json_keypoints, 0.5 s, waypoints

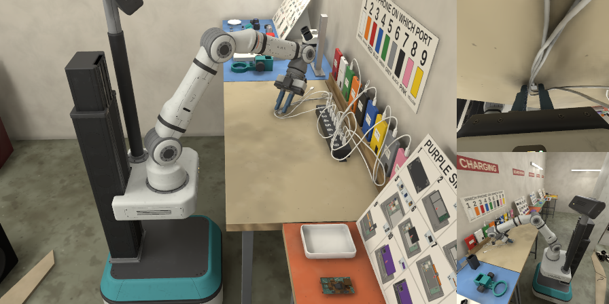R 498 140 16, -40 -53 -75, 81 -59 -2, 21. Base. Camera 280 -1175 772, 1 81 -59, 100 -2 -1
{"arm": {"points": [546.6, 203.4, 105.6, 481.6, 152.4, 16.1, 515.0, 127.8, 15.5]}, "base": [0.0, 0.0, 0.000]}

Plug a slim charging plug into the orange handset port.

{"arm": {"points": [546.4, 203.6, 105.6, 485.8, 149.3, 16.0, 510.5, 131.2, 15.6]}}
